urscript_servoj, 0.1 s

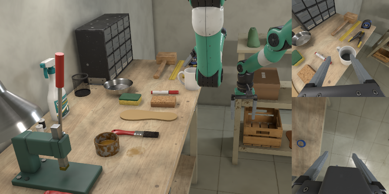R joints -34 43 13 0 -55 34, 335 24 824, 0 0 -100, 0 -100 0, 80. L joints -9 9 112 150 86 38, 434 254 1053, 57 41 -71, 59 -81 0, 63. Torso joints 434. Base. Camera -978 226 1558, 89 16 -43, 15 -99 -7
servoj([-0.5897, 0.7424, 0.2184, -0.0001, -0.9610, 0.5898]) # right
rq_move(0) # right
servoj([-0.1559, 0.1497, 1.9479, 2.6182, 1.4931, 0.6559]) # left
rq_move(54) # left
set_torso([0.434])
set_base([0.000, 0.000, 0.0000])

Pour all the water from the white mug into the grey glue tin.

servoj([-0.5900, 0.7443, 0.2136, 0.0000, -0.9578, 0.5899]) # right
servoj([-0.1148, 0.1520, 1.8453, 2.6391, 1.3799, 0.6688]) # left
rq_move(89) # left
